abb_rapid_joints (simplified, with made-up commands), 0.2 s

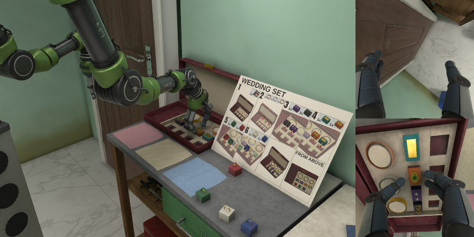R joints 2 14 66 -18 -43 -152, 607 -262 851, 0 0 -100, -93 36 0, 40, tips 0 -29 145, 12 28 147, -12 28 147. L joints 0 14 85 0 -110 0, 597 221 955, 48 0 -88, -88 0 -48, 126, tips 0 75 145, 12 -74 147, -12 -74 147. Torso joints 784. Camera -424 -798 1514, 75 46 -47, 51 -86 -4
T_ROB_R: MoveAbsJ [1.9,14.0,66.1,-18.0,-42.7,-151.8], v10, fine, tool0;
T_ROB_R: g_MoveTo 39.8;
T_ROB_R: Set_thumb [0.0,-29.0,145.4];
T_ROB_R: Set_index [11.5,27.8,146.9];
T_ROB_R: Set_middle [-11.5,27.9,147.2];
T_ROB_L: MoveAbsJ [0.0,13.6,85.3,0.0,-110.2,-0.1], v10, fine, tool0;
T_ROB_L: g_MoveTo 126.1;
T_ROB_L: Set_thumb [0.0,75.2,145.4];
T_ROB_L: Set_index [11.5,-74.1,146.5];
T_ROB_L: Set_middle [-11.5,-74.1,146.5];
Set_torso [784.3];

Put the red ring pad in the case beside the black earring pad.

T_ROB_R: MoveAbsJ [2.0,12.0,73.1,-17.4,-47.9,-152.4], v150, fine, tool0;
T_ROB_R: g_MoveTo 39.7;
T_ROB_R: Set_thumb [0.0,-29.2,145.4];
T_ROB_R: Set_index [11.5,27.9,146.8];
T_ROB_R: Set_middle [-11.5,28.1,147.1];
